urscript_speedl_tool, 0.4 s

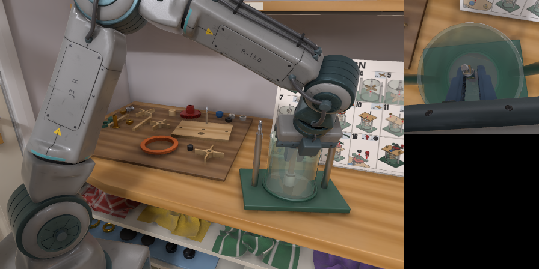R 202 290 525, 3 84 54, 100 0 -6, 17. Base. Camera 390, 0 42 91, 100 0 0

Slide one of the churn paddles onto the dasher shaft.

speedl(in_tool([0.026, 0.000, -0.042, 0.00, 0.00, 0.00]), a=5)
rq_move(217)
set_base([0.000, 0.000, 0.000])
